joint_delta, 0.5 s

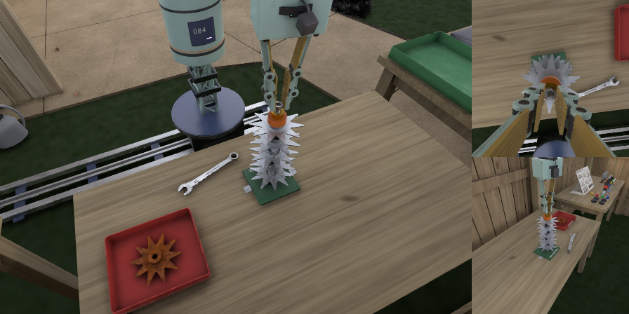R joints 4 45 75 0 59 -168, 949 -62 336, 0 0 -100, -27 -96 0, 18. Torso joints 164. Camera 1362 -327 741, -58 21 -79, 39 92 -4

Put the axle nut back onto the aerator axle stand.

R500502501500496500494
